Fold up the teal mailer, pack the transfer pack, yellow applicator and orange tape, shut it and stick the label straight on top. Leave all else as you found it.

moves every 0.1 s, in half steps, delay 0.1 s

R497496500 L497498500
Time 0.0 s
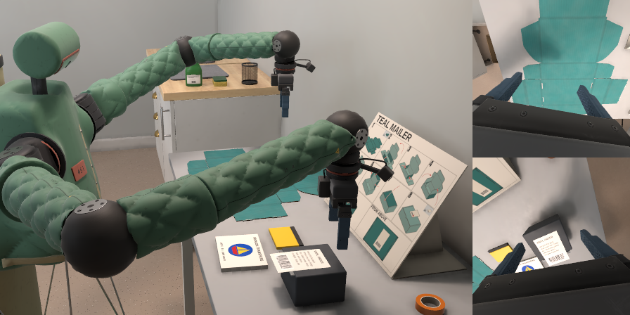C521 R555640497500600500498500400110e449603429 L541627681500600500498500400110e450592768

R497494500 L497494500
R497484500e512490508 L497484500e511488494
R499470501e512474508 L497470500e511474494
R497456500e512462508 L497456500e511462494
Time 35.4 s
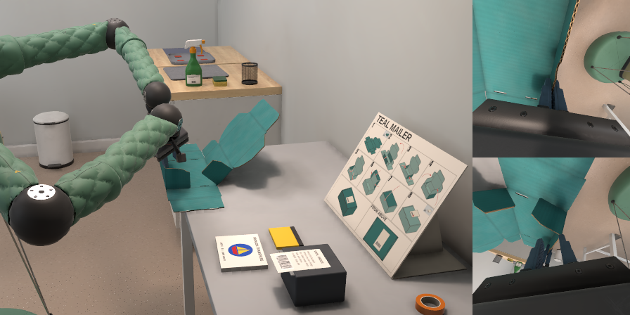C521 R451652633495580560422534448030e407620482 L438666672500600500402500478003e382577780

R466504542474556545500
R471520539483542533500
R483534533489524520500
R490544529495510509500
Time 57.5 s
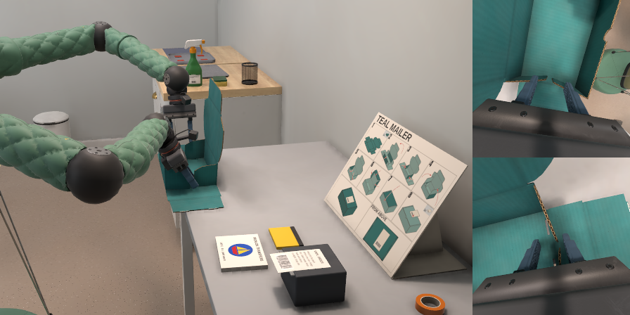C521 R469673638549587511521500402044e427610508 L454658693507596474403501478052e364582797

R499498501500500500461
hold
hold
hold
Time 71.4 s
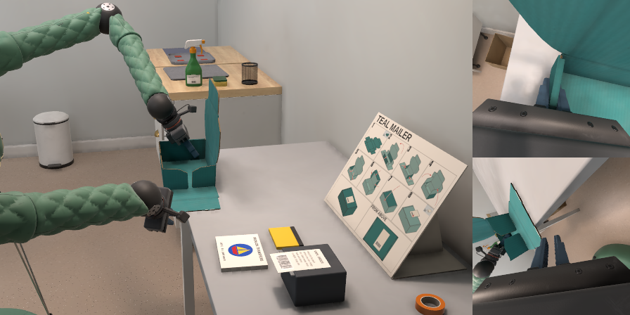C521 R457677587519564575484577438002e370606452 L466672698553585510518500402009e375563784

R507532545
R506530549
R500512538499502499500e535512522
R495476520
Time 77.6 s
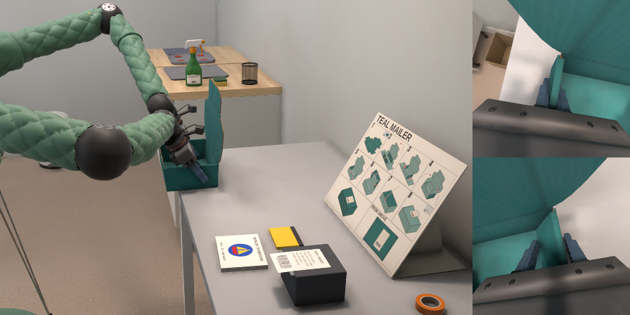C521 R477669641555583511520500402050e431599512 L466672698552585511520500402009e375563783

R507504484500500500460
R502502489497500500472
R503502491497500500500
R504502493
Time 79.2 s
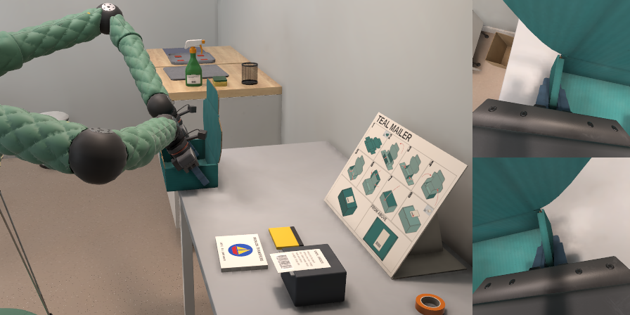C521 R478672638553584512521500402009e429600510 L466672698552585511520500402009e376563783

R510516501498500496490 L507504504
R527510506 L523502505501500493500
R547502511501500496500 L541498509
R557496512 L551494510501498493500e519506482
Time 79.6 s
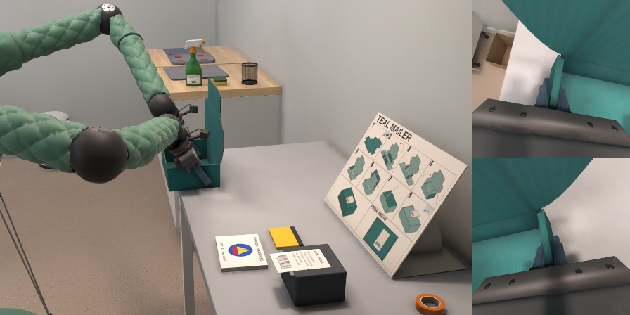C521 R481672639553584511522500402009e430600511 L469672699552585511521500402009e376564783

R561492514 L555490508e521506481
R560492515 L557490510e523510478
R561492517 L558492511e525512477
R561494517500502497500 L558492511e528514474
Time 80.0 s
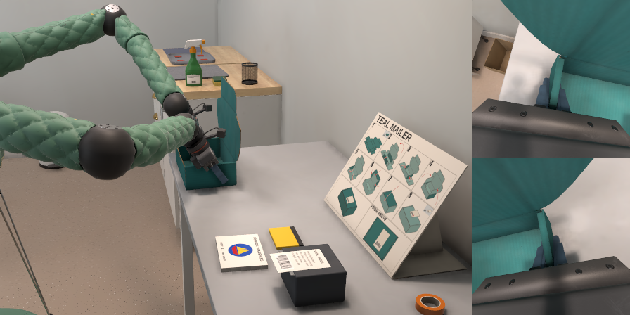C521 R494671641554583512522500403009e432599514 L481672701553584512522500402009e379564780

R560496515 L556494511e526516475
R553496514500502500500 L550496508500500497500e523518478
R536496509 L534496505e521518481
R517496505 L516494501e514516488
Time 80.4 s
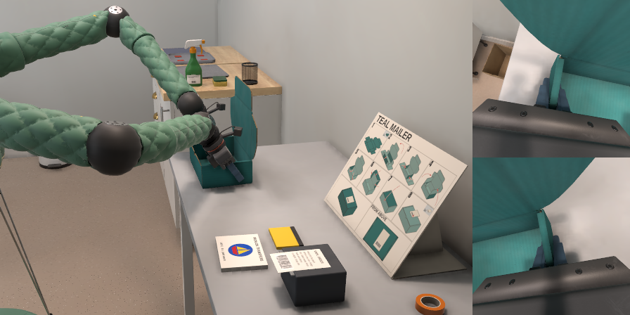C521 R506671644554583513523500403009e434599520 L493672704554584512523500403009e383565776

Le511514491
L497496497
hold
R499498501500502500515 L497498497501502499515
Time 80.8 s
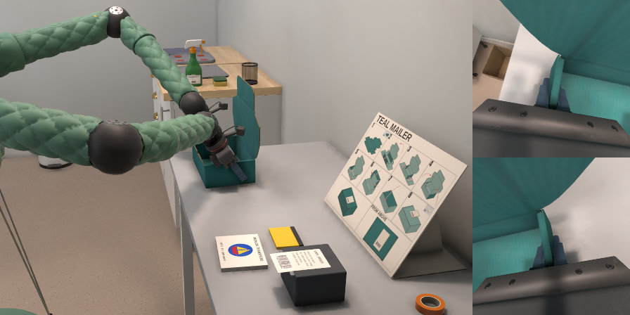C521 R507671644555583513523500403009e434599521 L494671704554583513523500403009e383565775

R499498501
L497498497499502499500
hold
hold
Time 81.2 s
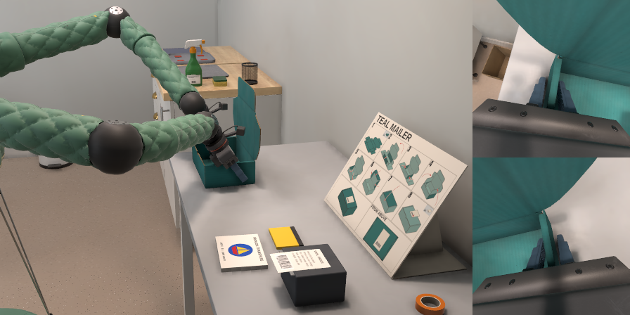C521 R507671644555583513523500403024e435599521 L494671704554583512522500403024e384565775

hold
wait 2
R496494499 L496492502
R493486499 L492482500
R481466496 L481456496e497482497
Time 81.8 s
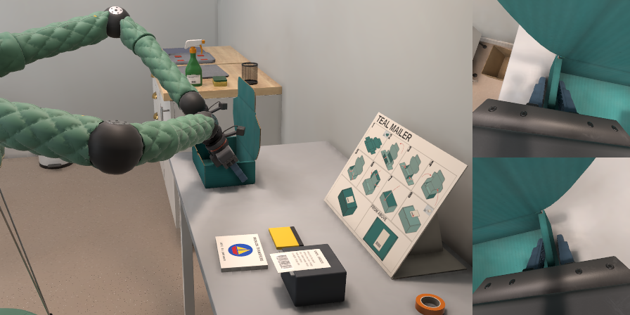C521 R507671644555583512522500402024e435599521 L494671704555583512522500402024e383565776

R464434494 L464422491e485460505
R449408487500500503500 L456398483501500501500e478448506
R441396481500502506500 L451396470500500506500e483446498
R444410461499502510500 L455416449499500510500
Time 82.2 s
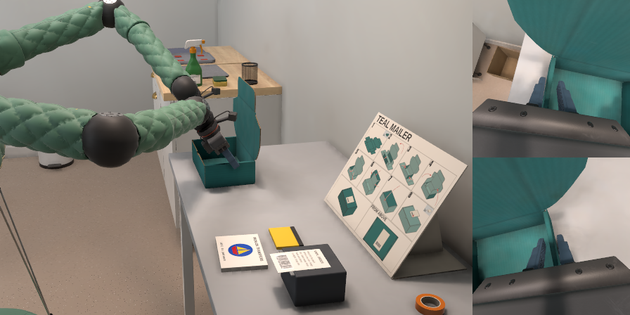C521 R499656642554583512522500402024e433593517 L486655701554583512522500402024e378556778

R451436435496502513500 L464448416496502513500
R460464408496502516500 L470480389496502516500e550488435
R467490389496502519500 L476498376498502520500e564494417
R471502376496504521500 L476502368496504521500e568508413
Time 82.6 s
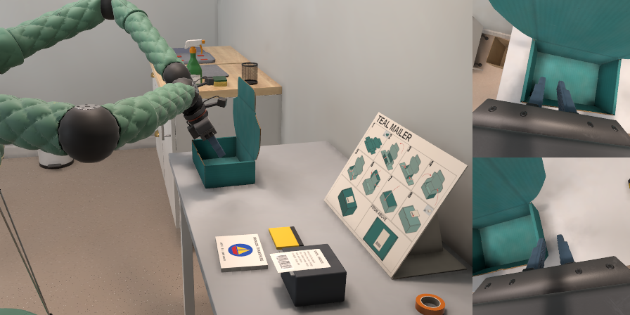C521 R490645627546588510520500402024e427586504 L479645683546588510521500402024e381547772

R469508372496504524500 L475506366495504523500e567518412
R468506374495504526500e444500425 L473506371495504523500e565522407
R469506378495504526500e446500432 L474506373495504523500e562528408
R470504381494504524500e446504438 L475504375495504523500e559534408
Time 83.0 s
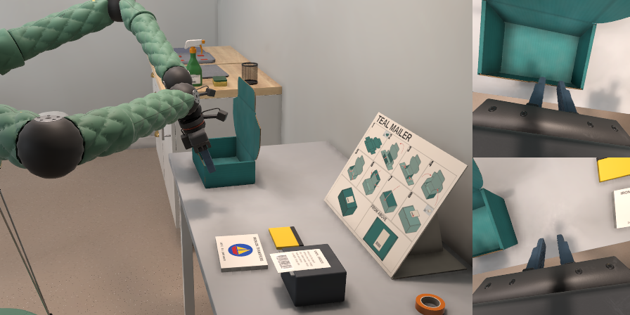C521 R484647600531595507518501402024e413585485 L474647655530595506518501402024e393547753

R471506379494504524500e444508442 L476506373495504523500e558538401
R471506376495502523500e442508442 L475508369495502523500e556542394
R471506376495502523500e440508447 L476506371496502521500e551544394
R468504376496504521500e442508451 L473504371495504520500e545546394
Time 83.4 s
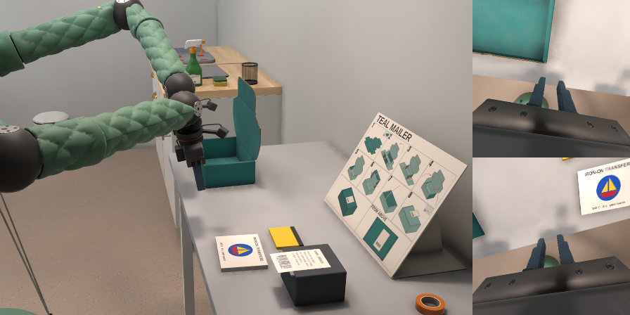C521 R478649574514599503516501401024e399586471 L470649627514599503516501401024e404552734

R468504379496504519500e439508454 L475504375495504517500e539542391
R470504383496502513500 L476506376496502513500
R473506386496502510500 L475506375497502509500
R477506404 L478504392497500506500e521534396
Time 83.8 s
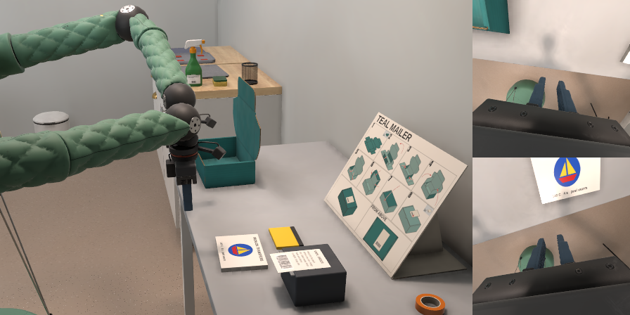C521 R472651548502600501514501401024e384587458 L465651599502600501514500401024e411558712

R482502426497500503500 L483502418
R487498455499500501500 L489498451500500500500
R492496485 L494498483
hold
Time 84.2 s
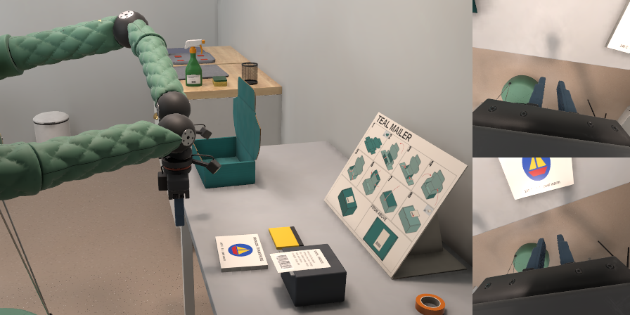C521 R469652534500600500513500401024e373589452 L462652583500600501514501401024e414561697

hold
hold
hold
hold
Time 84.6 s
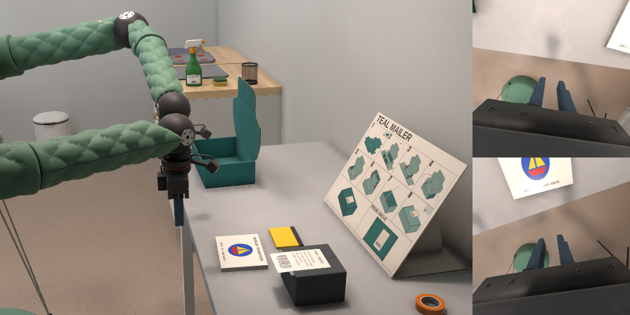C521 R469652534500600500513500401024e372589452 L462652584500600500513500401024e414562696

L499496501
hold
L499496504
L497496503
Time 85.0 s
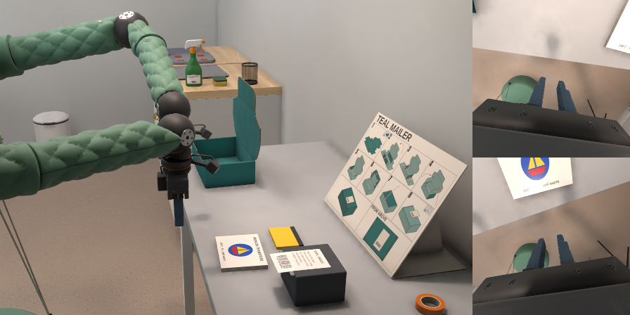C521 R469652534500600500513500401024e372589452 L462652584500600500513500401024e414562696

R499496501
hold
B503498500
B508493500
B514487500
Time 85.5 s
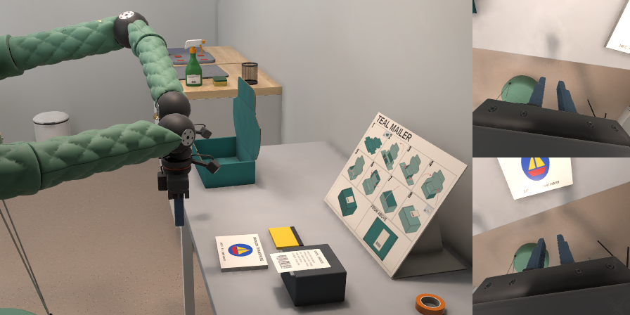C521 R469651534500600500513500401024e373589452 L462651584500600500513500401024e414562696

B520482499
B525478499
B528475499
B531472499
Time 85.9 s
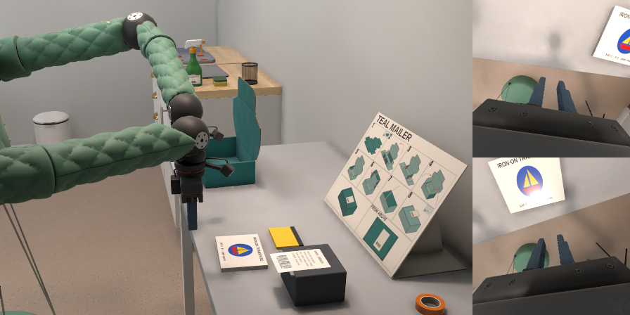C521 R479652528500600500513500401024e382589446 L472652578500600500513500401024e424562690

B532471499
B532472500
B530473499
B528475499
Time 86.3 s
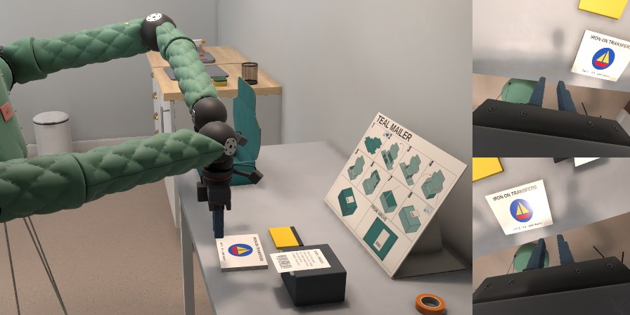C521 R494652519500600500513500401024e397589438 L487652569500600500513500401024e439562682

B524479499
B518484500
B513488500
B506494500
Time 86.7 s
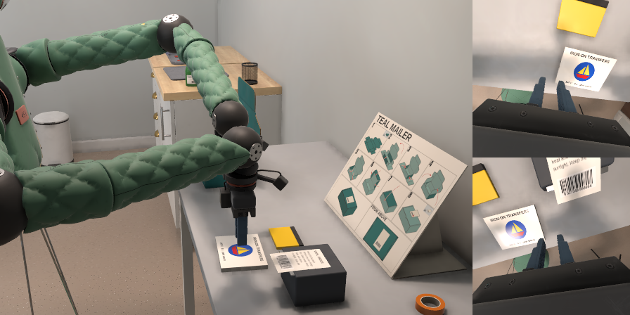C521 R506652512500600500512500401024e409589431 L499652562500600500513500401024e452561675

hold
hold
hold
hold
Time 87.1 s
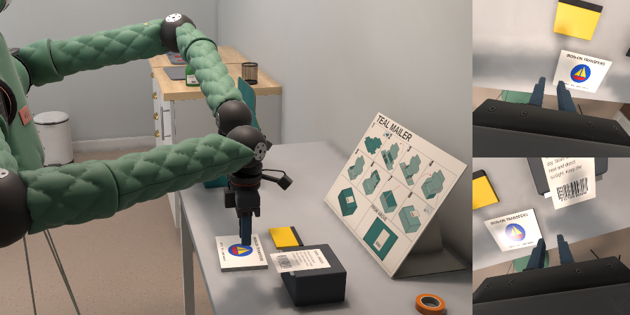C521 R507651511500600500512500401024e411589429 L501651561500600500513500401024e453561674

R501506501500500500476 L501506501500500500476
R499514504 L499514504
R499538510 L498538511
R499562516 L498562517
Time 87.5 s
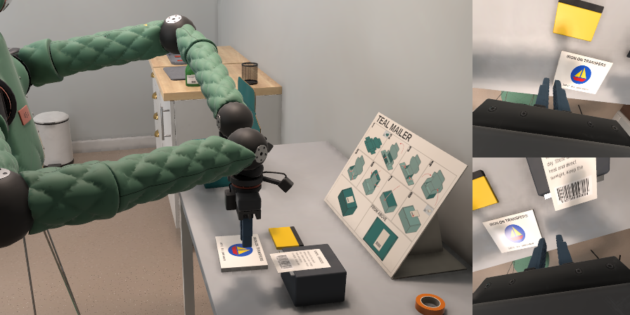C521 R508653511500600500512500401009e411589430 L501653561500600500513500401000e454562674

R499570516 L499572516e510552490
R499568513 L500570511e508548486
R499560507500500500500 L499560504e508546480
R496552507 L497552497
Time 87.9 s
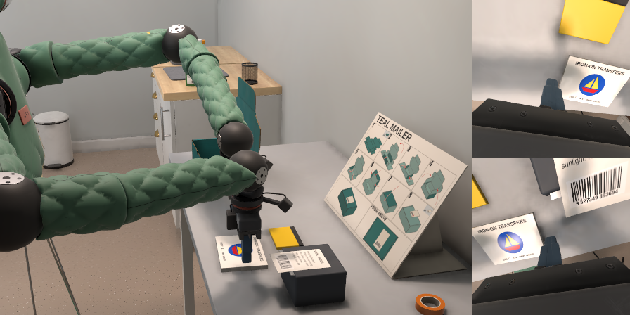C521 R508668514500600500512500401000e414592431 L502668564500600500513500401000e455570675

R495532514 L498532487
R495514523 L501514479
R495502526 L502502477
R495496520 L499498483
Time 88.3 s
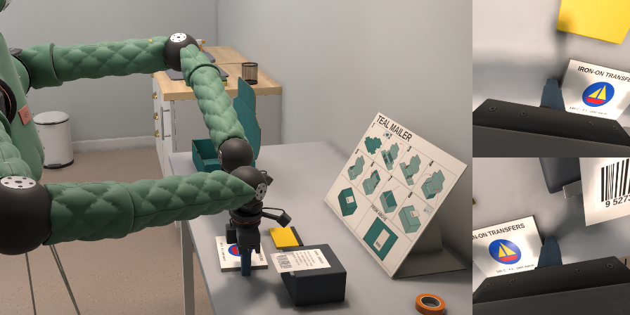C521 R508676517500600500513500401000e417594433 L502676562500600500513500401000e456576671

R496496513 L500496492
hold
hold
hold
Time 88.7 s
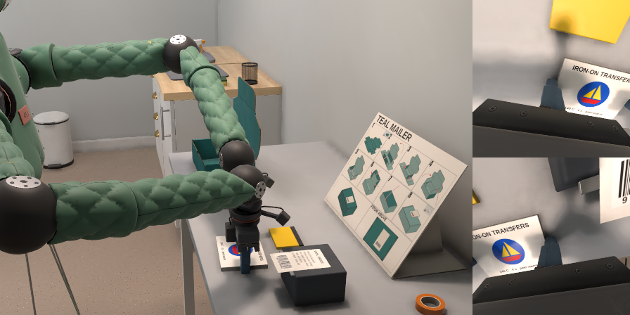C521 R507676519500600499512499401000e418594434 L502676560500600501513501401000e456576669

R497474509 L497474494
R497448509 L496450496e498486493
R496416513 L494416497e496466499
R493396519503498500500 L493394504e493456507
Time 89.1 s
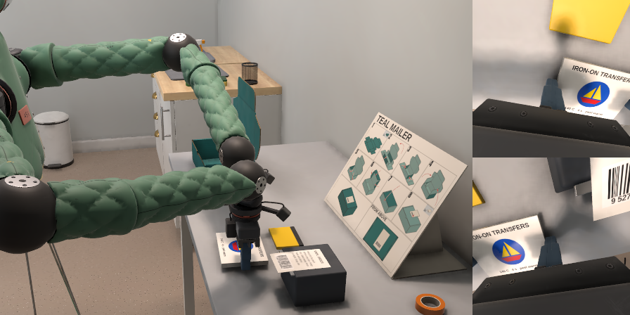C521 R508672519500600499512499401000e417593433 L502672560500600501513501401000e456574670

R489396541e519478512 L485396527497498500500e491454530
R482414568503496500500e536480523 L480414553e489460553
R479444595e553486534 L474444580497496500500e488476577
R474476610501496501500e562494542 L469474594497496500500e487490587
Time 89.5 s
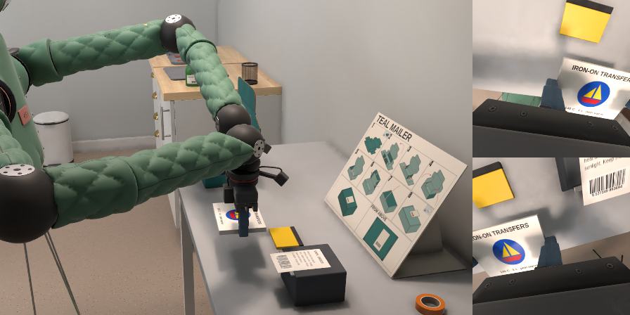C521 R506653525500600499514499401000e420588435 L500653567501600501514501401000e453561679

R472490617501494501500e568498547 L468490601496496502500e483494591
R471494618503494500500e571498553 L466494603499494501500e479494593
R472494620503494500500e573500560 L466494603499494501500e476494590
R475494620503494500500e577502567 L468492604497496500500
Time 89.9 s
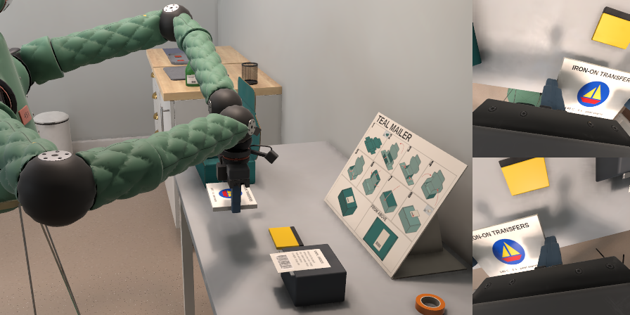C521 R501650548500600498517498401000e432587443 L494650588500600501518501402000e448556700

R481496619503494500500e577502573 L475494605497496500500
R484496622503494500500e579502580 L481496608497496500500
R488496621e578500587 L485496607499496501500
R491494623503496500500e576502591 L489492608499496501500
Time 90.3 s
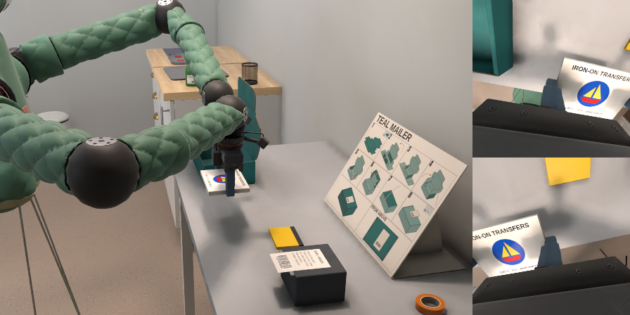C521 R498650571500600498521498402000e447586457 L489650612500600501521501402000e440553721

R491496623e572502593 L488496609
R490496622e568504597 L489496608497498500500
R488496621504498498500e562502600 L489494608
R488496621 L490494606
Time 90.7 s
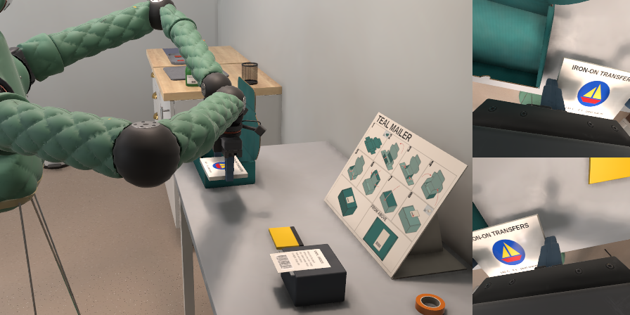C521 R497650596500600498522498403000e462585476 L487650636500600501523501403000e430552740

R487496622 L491496609e446522578
R490492622 L491492609e446512572
R488496621 L490494606e444516568
R489498619 L490496606e441522565
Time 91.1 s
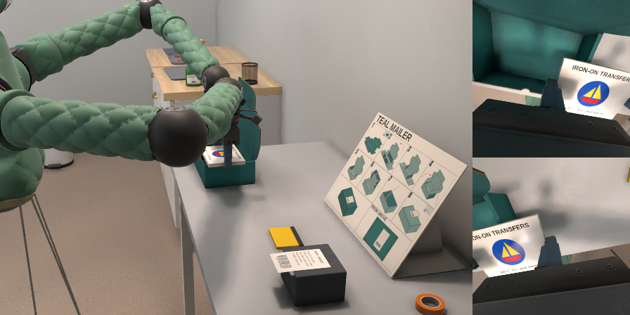C521 R495650620500600498523498403000e473583497 L486650660500600501523501403000e416554757

R490496622 L491496609e440520561
R489496616 L490496604e444520554
R489496594 L493496581e456520541
R491496565 L495494553e474516525
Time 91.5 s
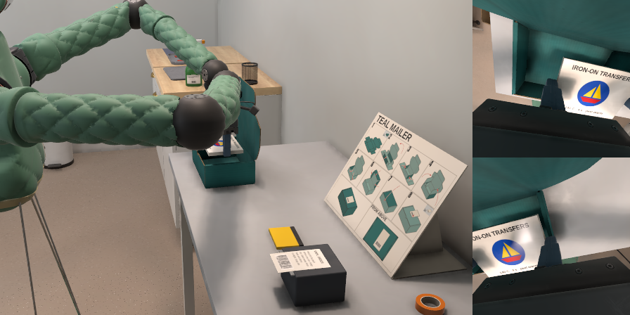C521 R494650643500600498523498403000e480584519 L484650684500600501523501403000e402556771

R494496536 L496494521
hold
L500494492
hold
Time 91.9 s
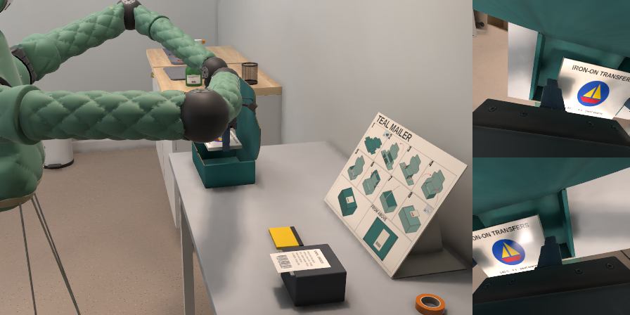C521 R493651652500600498523498403000e481584527 L484650692500600501523501403000e397557775

L498494493
hold
hold
hold
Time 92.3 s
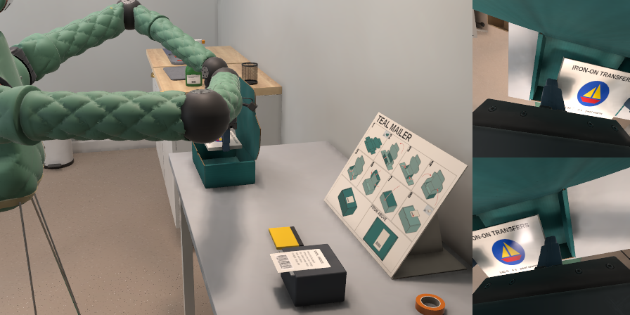C521 R493651652500600499523499403000e482584527 L484650692500600501524501403000e396557776

R500516503 L501516490
R504538504 L505538491
R504556504 L505556491
R502562504503498500500 L504562493e528534488
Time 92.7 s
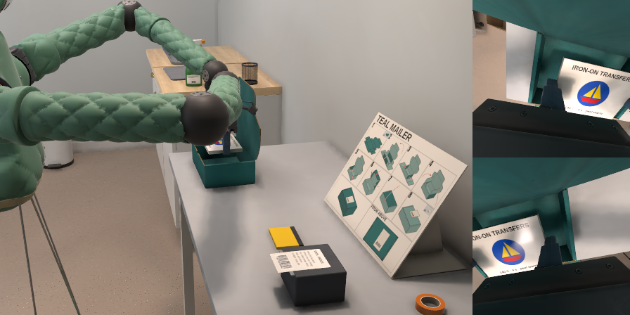C521 R494655652500600499523499403000e482586528 L484654692500600501523501403000e398560775

R497568503 L500566492
R497564503 L498562490499500499500
R494552503 L497550492
R496534504 L500536492
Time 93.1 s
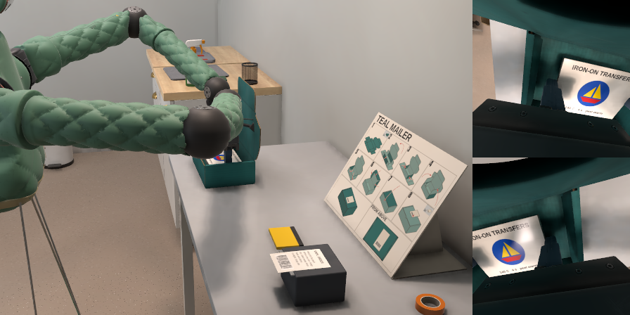C521 R495669652500600499524499403000e482594528 L485668692499600501524501403000e401566774

R496520504 L500520492
R497514503 L498514493
R500504494 L496504502e507506496
R501496487 L495496509e499502501
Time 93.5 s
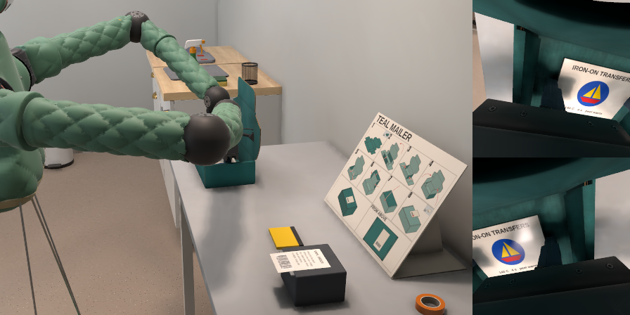C521 R495675652500600499524499403000e482597529 L485675692500600501524501403000e403569774

R502478483 L495476511
R501454487 L496454507
R500422494 L497422503
R499402499 L497402500e489464500
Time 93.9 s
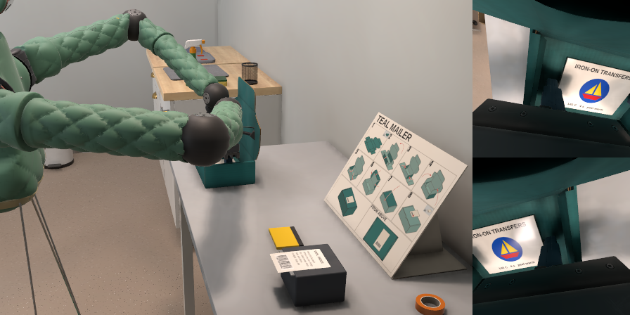C521 R495671650500600500524500403000e481596526 L484671694500600500524500403000e400567776

R499412499 L497412497e496468496
R499436499 L498436496e501482496
R500470497 L499468499e505494494
R500490497 Le510502493
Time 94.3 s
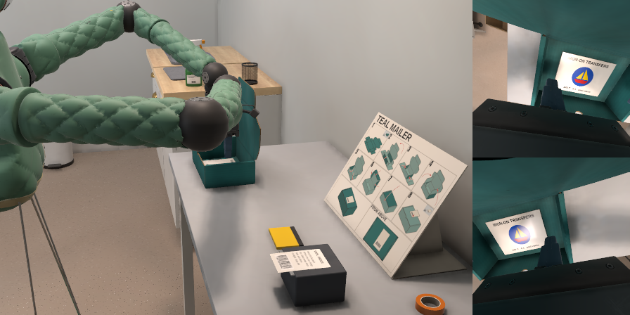C521 R495654650500600500524500403000e481587525 L484654694500600500523500403000e396560777

hold
hold
hold
hold
